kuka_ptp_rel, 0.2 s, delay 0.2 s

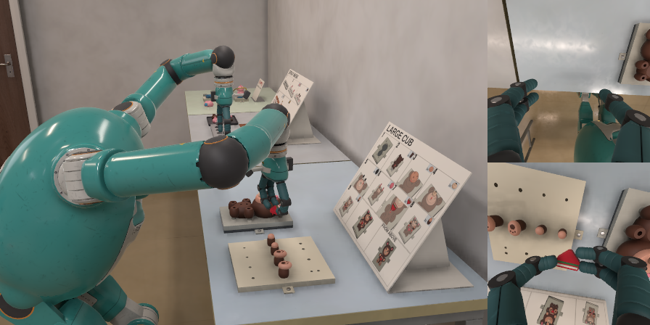R joints 124 62 -77 105 103 -91 -38, 498 -115 98, 1 0 -100, -32 95 0, 26, tips 0 -24 130, 12 17 130, -12 21 131. L joints 134 100 -75 124 -61 101 -28, 386 293 194, 0 0 -100, 9 -100 0, 94, tips 0 56 146, 12 -55 147, -12 -55 147. Torso joints 345. Base. Camera 371 -1196 596, 4 95 -32, 100 -5 -2

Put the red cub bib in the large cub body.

R: PTP_REL {A1 2.12, A2 -6.01, A3 0.06, A4 -0.38, A5 0.67, A6 0.35, A7 5.96}
R: GRIP(23.0)
L: PTP_REL {A1 0.01, A2 0.03, A3 0.03, A4 0.05, A5 0.02, A6 0.01, A7 0.03}
L: GRIP(94.5)
